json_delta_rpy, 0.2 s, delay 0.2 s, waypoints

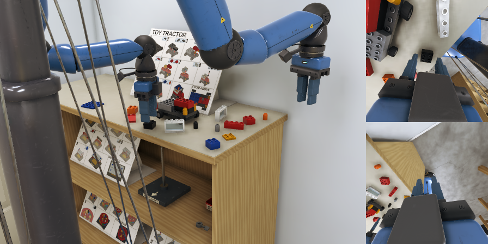R 533 -338 132, 0 0 -100, -26 -97 0, 24. L 328 104 43, 0 0 -100, -92 -38 0, 47. Base. Camera -445 -738 458, 69 62 -36, 66 -75 -3

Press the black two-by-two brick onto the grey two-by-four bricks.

{"right": {"position": {"x": 0.4, "y": -0.1, "z": 0.5}}, "left": {"position": {"x": -0.7, "y": -0.3, "z": -9.8}, "rotation": {"roll": 0.0, "pitch": 0.0, "yaw": 1.3}}, "base": {"forward": 0.0, "left": -0.1, "turn_left": 0.0}}
